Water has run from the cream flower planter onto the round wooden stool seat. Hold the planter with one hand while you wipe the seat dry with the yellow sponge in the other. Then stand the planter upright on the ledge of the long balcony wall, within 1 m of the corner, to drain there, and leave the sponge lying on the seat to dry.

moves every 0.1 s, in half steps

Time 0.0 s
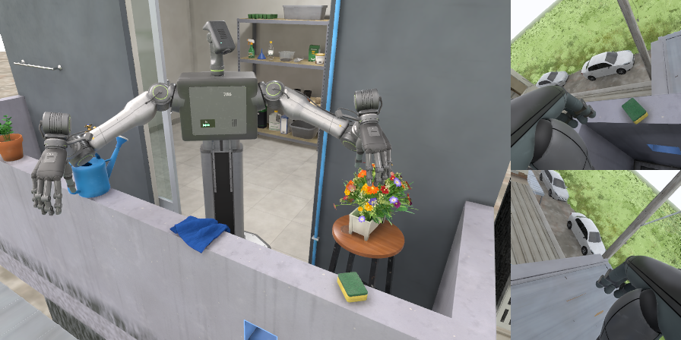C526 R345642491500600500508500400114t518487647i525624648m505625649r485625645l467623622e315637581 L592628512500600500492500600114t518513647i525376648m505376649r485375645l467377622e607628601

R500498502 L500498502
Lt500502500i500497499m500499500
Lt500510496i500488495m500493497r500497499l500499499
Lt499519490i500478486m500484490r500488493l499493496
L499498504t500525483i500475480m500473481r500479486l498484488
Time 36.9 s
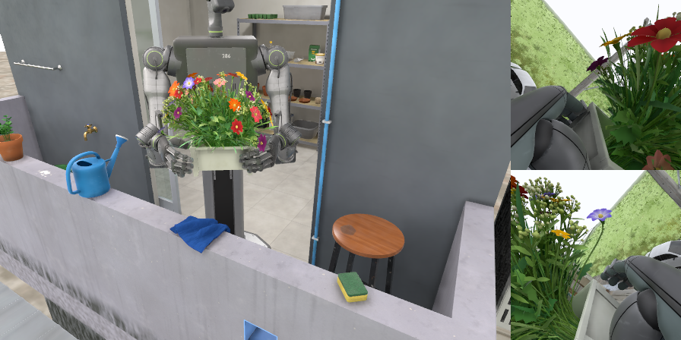C526 R454609512599510488488499401114t518472637i525639639m505639640r485640635l466637612e390657612 L487611515405507470470502595091t518506648i524392652m505404650r485399645l467395630e533658627

R536498505 Lm501514497r500498500
hold
hold
Lr500501500
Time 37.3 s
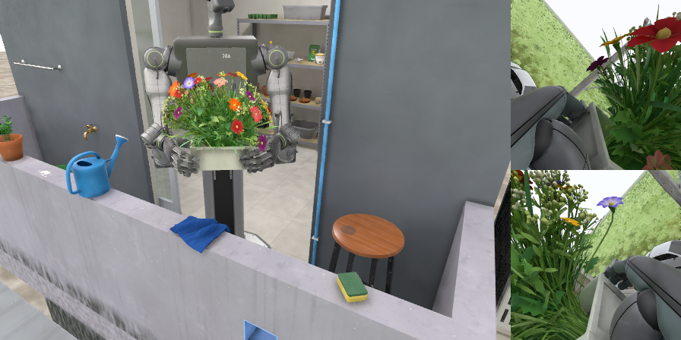C526 R458609512599510488488499401114t518472637i525639639m505639640r485640635l466637612e396657613 L487611515405507470470502595091t518506648i524392652m505404650r485397645l467395630e533658627

Rt500503503i500497503m500497503r500497502l500496504 Lr500504500
Rt500505504i500495504m500495504r500496503l500494505
Ri500494504r500496503 Lr500498500
Rt500504502i500493504m500494503r500496503l500495504
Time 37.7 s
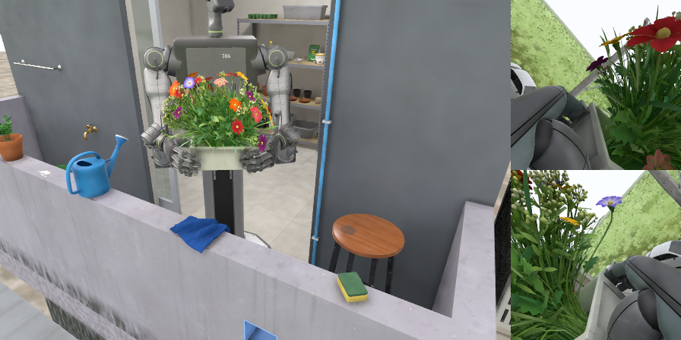C526 R458610512599510488488499401114t518476641i525634643m505635643r485636638l466632616e396657613 L487611515405507469470502595091t518506648i524391652m505404650r485399645l467395630e533658627

Ri500494504m500494503r500495503l500495503
Ri500494503m500495503r500495503l500496503 Lr500501500
Rt500502501i500493503m500496503r500495503l500495503 Lr500504500
Rt500503502i500493503m500496503r500496503l500495503
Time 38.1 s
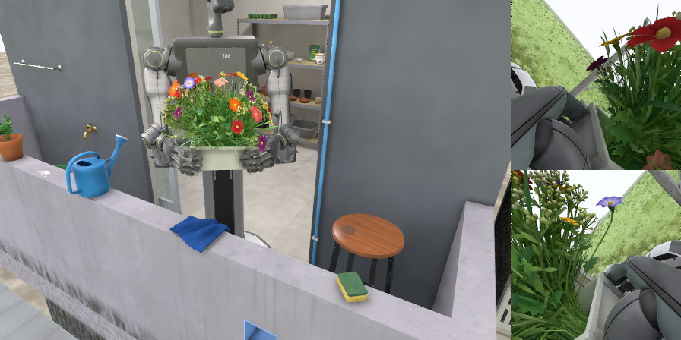C526 R458610512599510488488499401114t518479642i525626647m505629647r485630642l466626621e396657613 L487611515405507469470502595091t518506648i524391652m505404650r485399645l467395630e533658627

Rt500504502i500496502m500495502r500496503l500494503 Lr500498500
Rt500504503i500497502m500494502r500495502l500497502
Rt500504503i500497501m500494501r500494501l500499501
Rt500504502i500494500r500494501 Lt496459500r500502500l500508502
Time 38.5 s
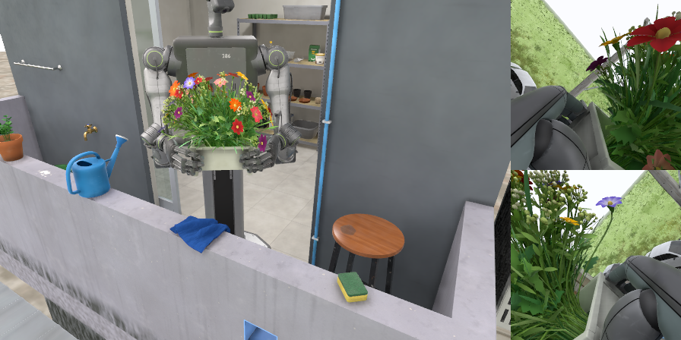C526 R458610512599510488488499401114t517482645i525622649m505622649r485624644l466622623e396657613 L487611515405507469469502595091t518506648i524391652m505404650r485397645l467395630e533658627

Rt500500499i501500500m500496500r500495500l500499501 Lr500505500
Rm500496499r500494500l500498501 L497498504500502500500
Ri500503500m500496500r500495500l500497502 Lr500497500
Ri500501500m500495500r500495500l500496502
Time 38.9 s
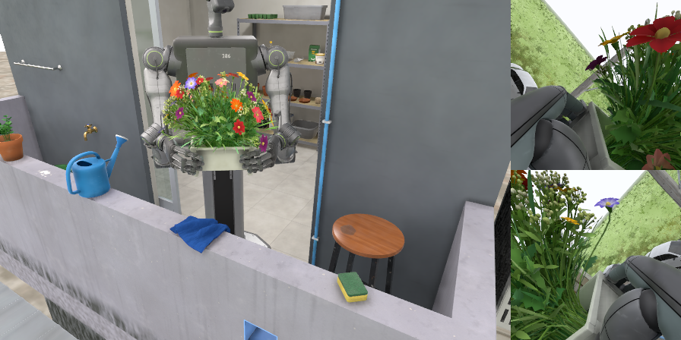C526 R457610512599510487487499401114t517478642i525626648m505617649r485617645l467618625e396657613 L488611514405507468468502595091t518505648i524391651m505403650r485399645l467394630e532658627

Ri499500500m500494500r500494500l500496502
Rr500495500l500498501 Lr500502500
Rm500495500r500495500l500498501 Lr500506500
Rm500495500r500494500l500496502
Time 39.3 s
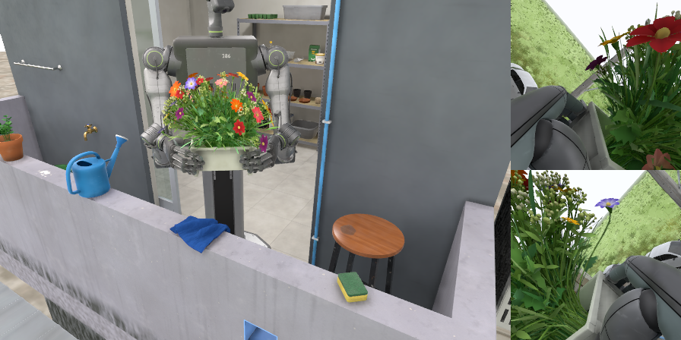C526 R457610512599510487487499401114t517479643i525627647m505610649r485610644l467615626e396658613 L488611514405507468468502595091t518505648i524391651m505403650r485400645l467394630e532658627

Rm500495500 Lr500497500
Rm500495500r500495500l501500500
Rm500495500r500495500
Rt500504502m500495500r500495500 Li501508502m500515498r500501500l500509502
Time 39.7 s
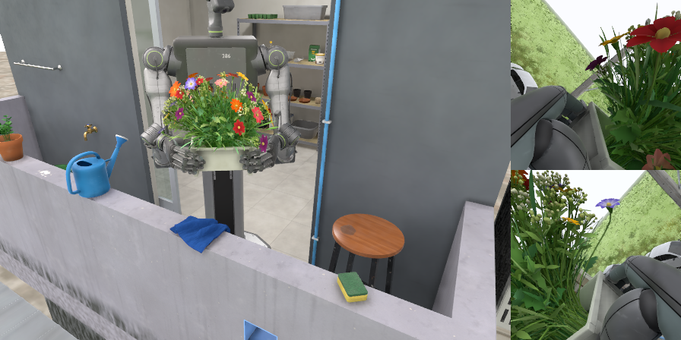C526 R457610512599510487487499401114t518479643i524627647m505604649r485604644l467615627e396658613 L488611514405508468468502595091t518505648i524391651m505403650r485396645l467394630e532658627

Rm500495500r500495500 Lr500505500
Rt500516506i500494502m500499500r500506500
R502496502t500517506 L497496506i501514502m501514498r500498500l499507502
Rt499513505i501494502m500499500r500506500
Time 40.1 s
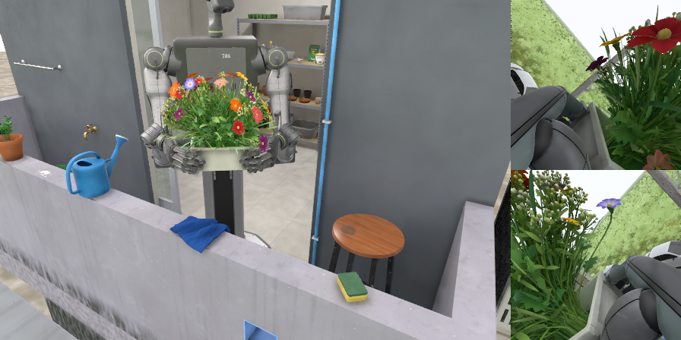C526 R457610512599510487487499401104t518492648i524623649m505603649r485609645l468615627e396658613 L488611515405507468468502595093t518506648i524387651m505404650r485399645l467394630e532658627

Rm500498500
Ri500496501m500499500r500499500 Lr500501500
Rt500504501i500495502m500497500 Lr500504500
Ri500495501
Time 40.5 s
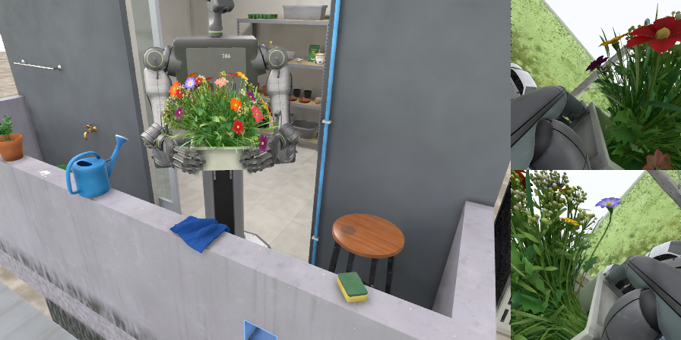C526 R457609512599510487487499401101t518493648i525621649m505601649r485608645l468615627e396657613 L488611515405507469469502595092t518506648i524389652m505404650r485399645l467394630e533658627

Rr500499500 Li501510502r500498500
Rt500506501i500493502m500499500r500499500 Lt497479502i500505501m500507499r500497500l500504501
Rm500499500 Lt500499500i500501500m500500501r500499500l500499500
Rt500509502r500498500 Lt500500501m500499500r500501500
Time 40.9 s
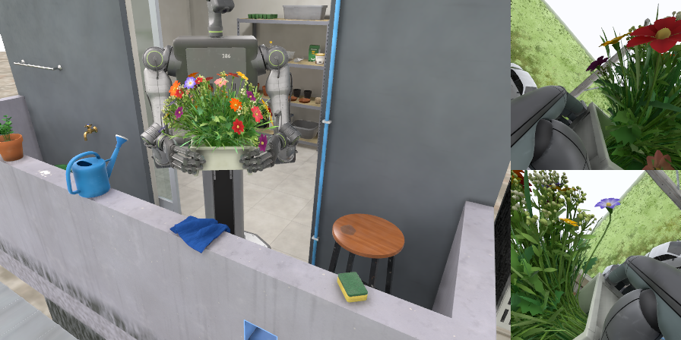C526 R457609512599510487487499401100t518492648i525619650m505599649r485607645l468615627e397658613 L488611515405507469469502595095t518508648i524387651m505403651r485398645l467393630e533658627

Lt500500501i500501500m500499500r500499500
Rt500510502i500494501m500498499 Lt500499500i500499500m500499499l500499500
Rt500510502i500492502r500498500 Lt500497501m500499500r500498500
Rt499511502i500491502 Lt500499500i500497499m500496499r500495500l499496498
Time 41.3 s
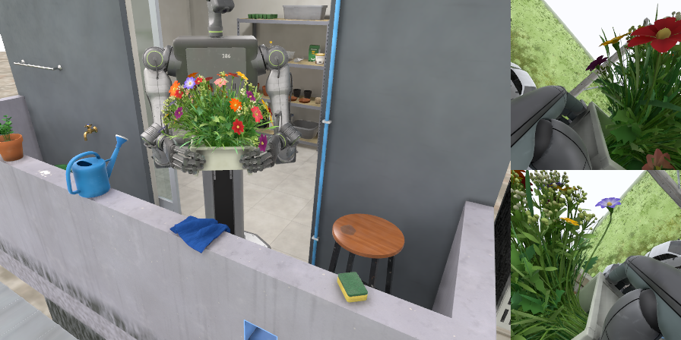C526 R457609512599510487487499401097t518494648i524618650m505600649r486605644l468615627e396657613 L488611515405507470470502595101t518511647i524384651m505401650r485397645l467391629e533658627

Rt500511502m500496500l500499500 Lt500506498i501489495m500488499r500488500l500492497
Lt501509495i501482491m500482498r500485500l499486493
Rt501513502i500492502m500495500r500501500l499501500 Lt501515492i501480489m500481499r500479498l501488494
Rt502514503l499495502 Lt498515490i500486492m500482498r500482496l500487492
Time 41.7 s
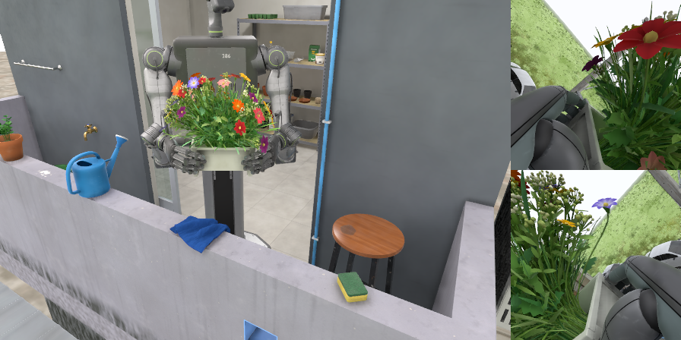C526 R458609512599510488488499401097t516494648i525618650m505599649r486605645l467614627e396657613 L487611515405507470470502595114t519523642i525365641m505381649r485376644l467377622e533658627

Lt500507496i500494497m500485497
Rt503517503i499489502 Lt502501499i500500501m500490497
Rt503519503i499487503r500499500 Lt503497502i500502502
Li500503502
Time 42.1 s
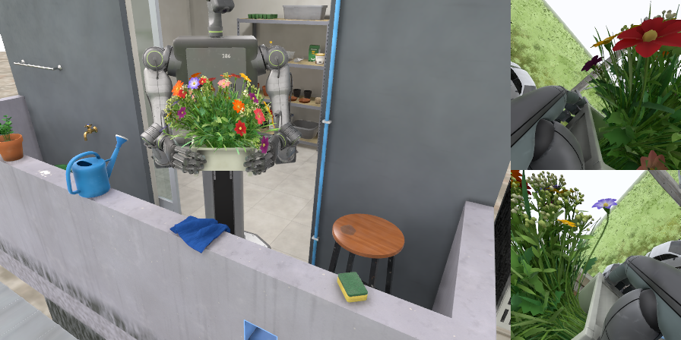C526 R458609512599510488488499401097t517494649i524617650m505599649r486605644l467610628e396657613 L487611515405507470470502595114t520526640i525363641m505368646r485368641l467371618e533658627

Rt502520502m500494499 Lt499498502i500503502
Ri500486502 Lt501498501i500503502
Rt502522503r500501500 Lt500498501i500503502
Rt502524503i500488502 Lt499498501
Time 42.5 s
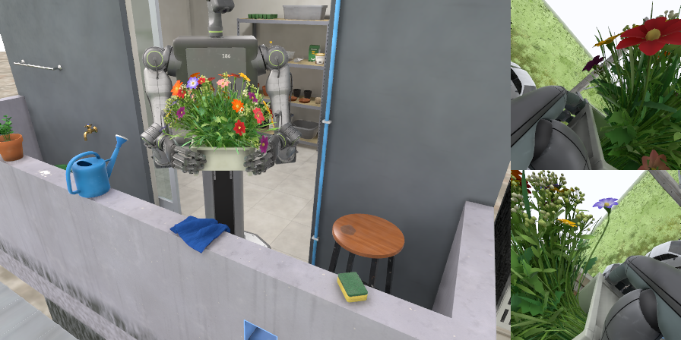C526 R458609512599510488488499401093t517494648i524612651m504599649r486605645l467609629e396657613 L487611515405507470470502595114t520523641i525367643m505368646r485368641l467371618e533658627

Rt502526502m500493499r500497500l500497501 Li500503502
Lt498498501
Rt502527502i500488502m501492500r500496500 Lt499498501
Rt502528502r500502500 Lt500498501
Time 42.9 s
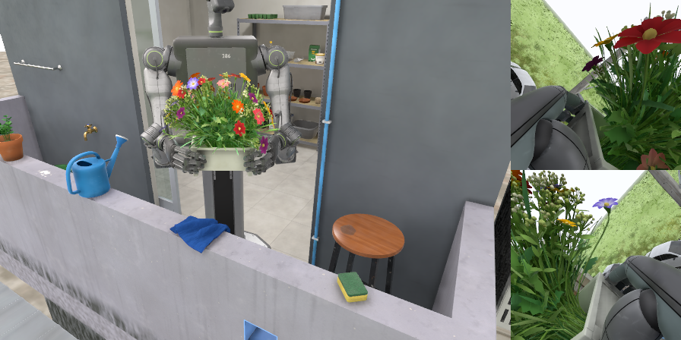C526 R458609512599510488488499401094t518495648i524613651m505598649r486602645l467608629e396657613 L487611515405507470470502595114t518521642i525369645m505368646r485368641l467371618e533658627

Rt501530501i500487501m501491499
hold
Rt501532501i500488501m500491499r500499500
Rt501533501i500491501r500497500
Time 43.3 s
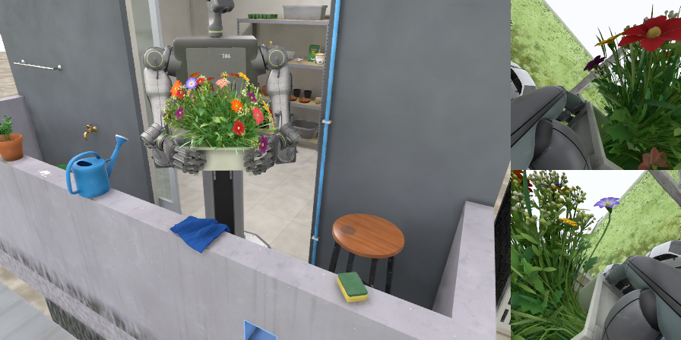C526 R458609512599510488488499401091t518495648i524609651m505598649r486604645l467608629e396657613 L487611515405507470470502595114t518520643i525369645m505368646r485368641l467371618e533658627

hold
Rt501535501i500491501m500490499r500501500l500497501
Rt501538500i500489501m500488499r500499500l500494502
hold
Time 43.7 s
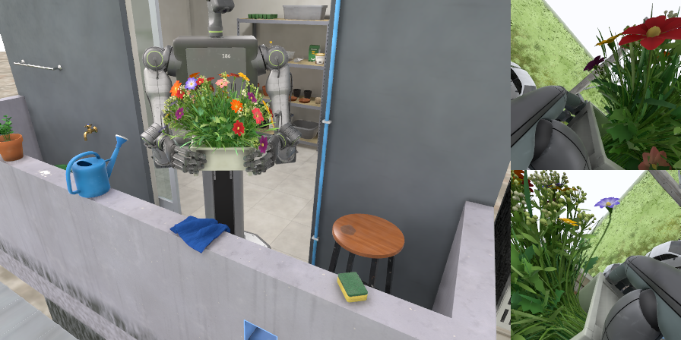C526 R458609512599510488488499401090t519495648i524608651m505598650r486602645l467607629e396657613 L487611515405507470470502595114t518520643i525369645m505368646r485368641l467371618e533658627

Rt500540500i500488501r500496500 L498498502
Rt500541499m501488498r500499500
Rt499543499i501488501r500502500
hold
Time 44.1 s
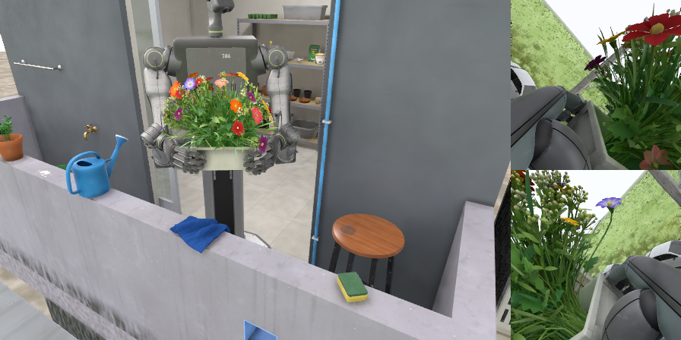C526 R458609512599510488488499401089t519495648i524607651m505598650r486601645l467607630e396657613 L487611515405507470470502595114t518520643i525369645m505368646r485368641l467371618e533658627

hold
Rr500498500 L512500504
L528502504
L556506504
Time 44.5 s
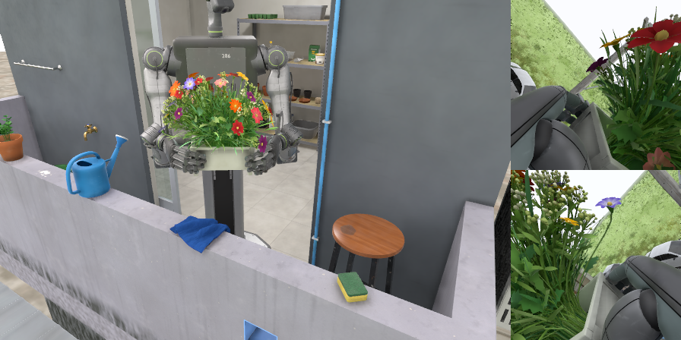C526 R458609512599510488488499401089t519495648i524607651m505598650r486601645l467607630e396657613 L489611515405507470470502595114t518520643i525369645m505368646r485368641l467371618e535658627

Rt498543499m500488499r500502500 L580510504
L607514502500500498500
L621518500503498496500
Rr500498500l500495501 L623528490507492491500
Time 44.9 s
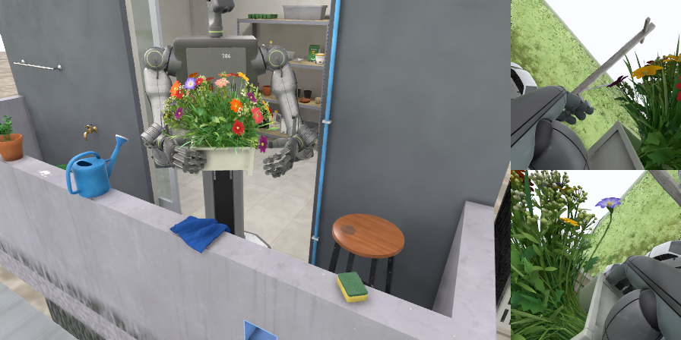C526 R458609512599510488488499401089t519495648i524607651m505598650r486603645l467607630e396657613 L506614515405509470470502595114t518520643i525369645m505368646r485368641l467371618e553655630

Rr500496500 L610538480513484484500t500498501i500502501m500503501r500502501l500502502
L578544467517474480500t500495503i500505503m500506503r500506503l500505504
Rr500502500 L549544457520468477500t500492504i500508504m500509503r500509503l500508505
L526540449521462479500t500490504i500511503m500511502r500511503l500509505
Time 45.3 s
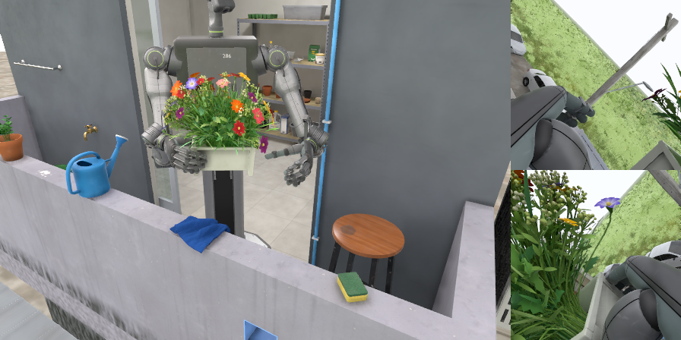C526 R458609512599510488488499401089t518495648i524607651m505598650r486601645l467606629e396657613 L519621509411521460458497591114t518515646i525375648m505375648r485375644l467377622e564651631

L520534446521458479500t500489503i500512502m500511501r500511501l500509505
L524528445519456481500t500490502i500509501m500510501r500510500l500505503
Rr500497500 L531522444519454483500t500494500i500506500r500505500
L539520443519454483500i500505500m500505500r500505500l500503501
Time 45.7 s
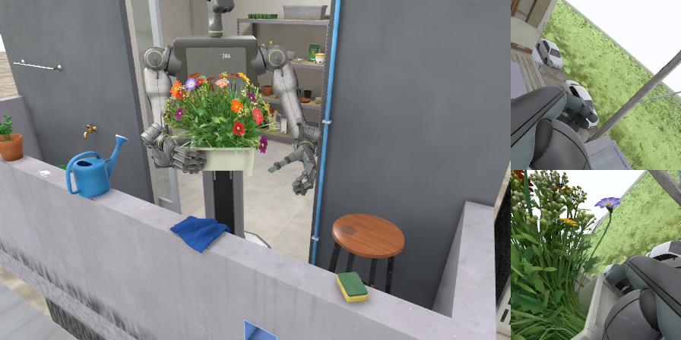C526 R458609512599510488488499401089t518495648i524607651m505598650r486601645l467606629e396657613 L524627499425535444438493578099t518503648i525387649m505387649r485386645l467384626e557652625

L543516444518454485500t499497500i500504500m500505500r500505500l500504502
Rr500503500 L549516443519454483500t499495500i500503500r500504500l500502501
L553516443519454483500t500494501i500503500m500501500l500503501
L559516442519454481500t501483501i500508501m500503500
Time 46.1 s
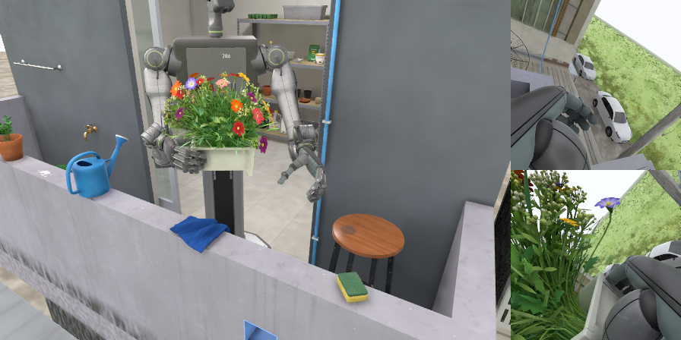C526 R458609512599510488488499401089t518495648i524607651m505598650r486603645l467606629e396657613 L533631490443547432421492561089t518498648i524391649m505391649r485390645l467388628e550651617

Rt498543499i501490501r500498500l499496501 L565516443521456481500t500499500i501500500m500500499
Rr500495500 L569514442523458479500t500496500i500502500m500502500
L573516442525458480500t500507499i500496499m500499500l500502501
Rr500502500 L576514441527458480500t500504499i500498500
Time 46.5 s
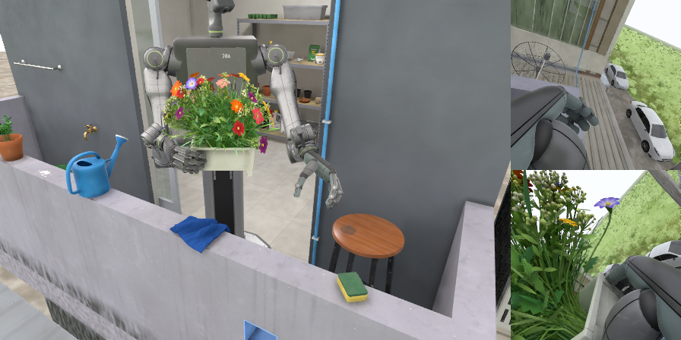C526 R458609512599510488488499401089t518495648i524607651m505598650r486599645l467606629e396657613 L546634480464561429409494541085t518495648i525393649m505392649r485390645l467389628e547646606

L576514441527460480500
L576512441527460480500l500499500
L575512443527460480500
Rr500498500 L573512444529460480500
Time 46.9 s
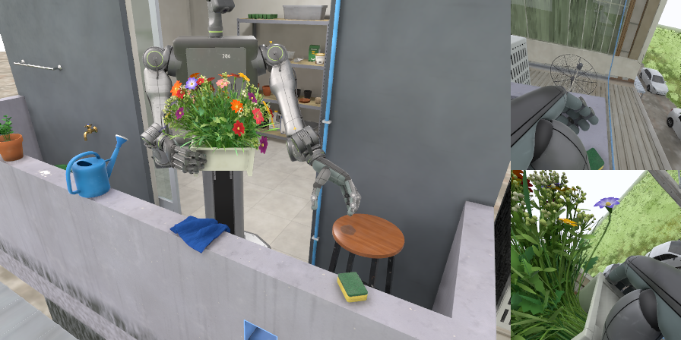C526 R458610512599510488488499401089t518496648i524607651m505598650r486602645l467606629e396657613 L559638471486573434402499520089t518498648i525391649m505391649r485390645l467389628e546637592

L569510448529460482500
L564510449529460482500
Rr500502500 L557508454527460482500
L544506460523462481500
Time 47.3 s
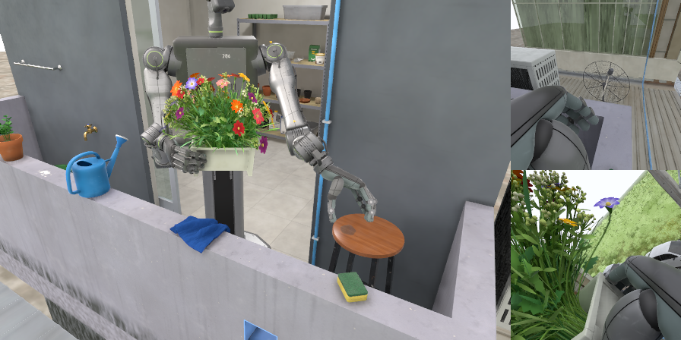C526 R458610512599510487488499401089t518496648i524607651m505598650r486601645l467606629e397657613 L571641463505583445400506500089t518498648i525391649m505391649r485390645l467389628e543624578

L531504468519466483500
Rr500498500l499495502 L517502478515474484500
Rr500496500 L508500489510482487500
L503498496
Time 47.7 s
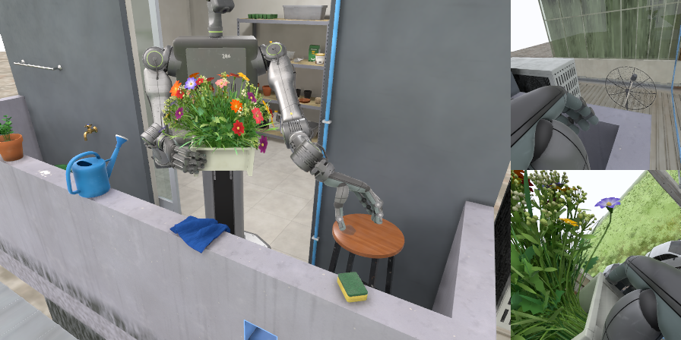C526 R458610512599510488488499401089t518495648i524607651m505598650r486600645l466607629e397657613 L576642459519586453402515487089t518498648i525391649m505391649r485390645l467389628e539612568

Ri501490501r500502500l499492502 L500496502503494496500
hold
hold
Rt499543499r500499500l499494502 L497498504
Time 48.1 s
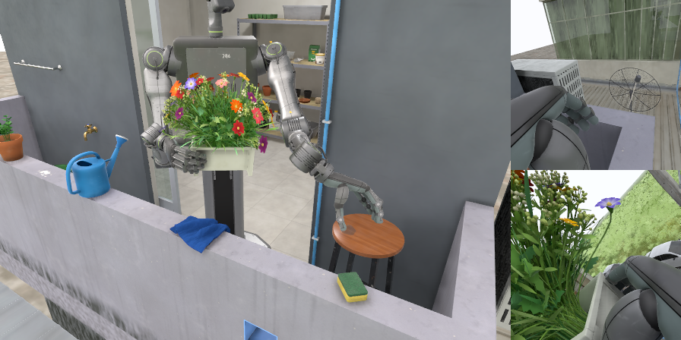C526 R458609512599510488488499401089t518495648i524607651m505598650r486602645l467606630e396657613 L576642459521586454402516485089t518498648i525391649m505391649r485390645l467389628e537610567

hold
hold
R498504502r500501500e497504493 L497504504e497496493
R497516504e497516493 L497514504e497508493
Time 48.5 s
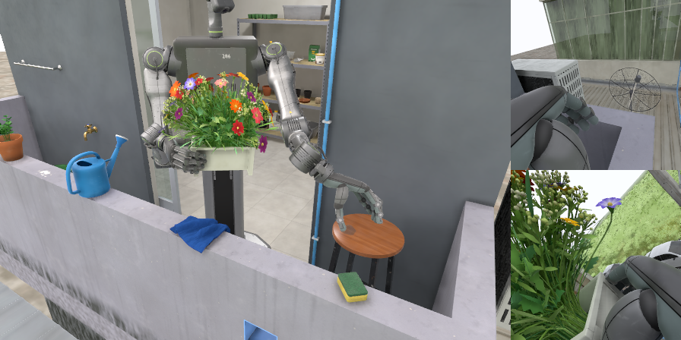C526 R458610512599510488488499401089t518495648i524607651m505598650r486601645l466607630e396658613 L576642459521586454402516485089t518498648i525391649m505391649r485390645l467389628e537610566

R497530504e497532493 L499530504e497524493
R500546502e497546495 L500544502e497538493
R500558502r500498500e498554498 L500558502e497548495
R500568502e500558502 L500568502e497552495
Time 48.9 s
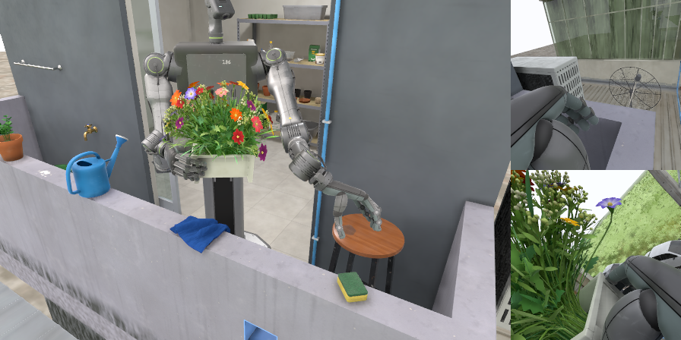C526 R458618512599510488488499401089t518495648i524607651m505598650r486601645l466607630e396664613 L576650459521586454402516485089t518498648i525391649m505391649r485390645l467389628e537616566

R499566504e498558500 L497566504e497552495
R499562504t498543499r500502500e498558498 L497560504e497552495
R499556504e497558493 L497554504e497552493
R500558502e497558493 L499556504e499552494
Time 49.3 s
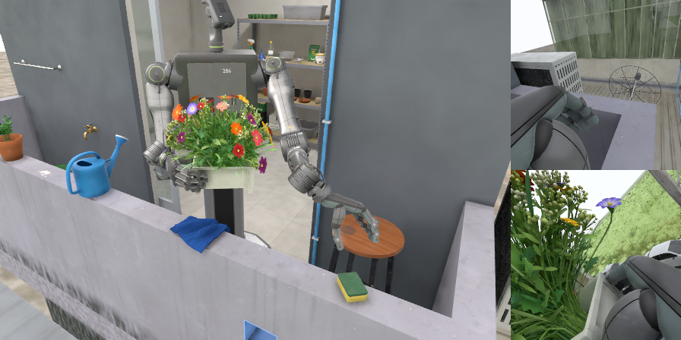C526 R458628512599510488488499401089t518495648i524607651m505598650r486602645l466607630e397673614 L576660459521586454402516485089t518498648i525391649m505391649r485390645l467389628e537626567

R500558502r500499500l500493502e497558493 L499558504e499552494
R498558502r500497500e497558493 L499558504e499552496
R498558502e497558495 L499558504e499552496
R498556502r500501500e497556493 L499554504e499550494
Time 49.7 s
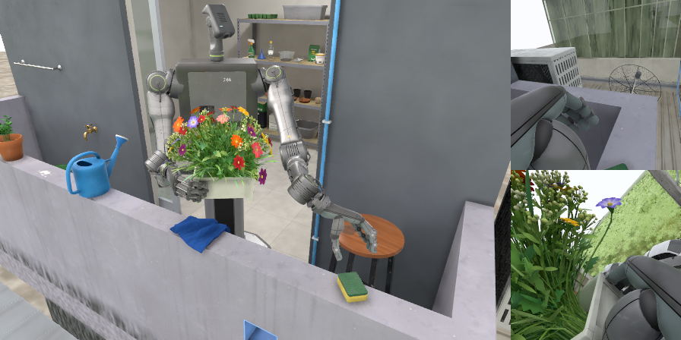C526 R458638512599510488488499401089t518495648i524607651m505598650r486600645l467607630e396683614 L576670459521586454402516485089t518498648i525391649m505391649r485390645l467389628e537636567

R500554502e497556493 L499554504e497550493
R499554504e499556494 L499554504e497550493
R499554504e499556494 L498554502e497550493
R499552504t497543499r500499500e497556491 L498550502e499550494
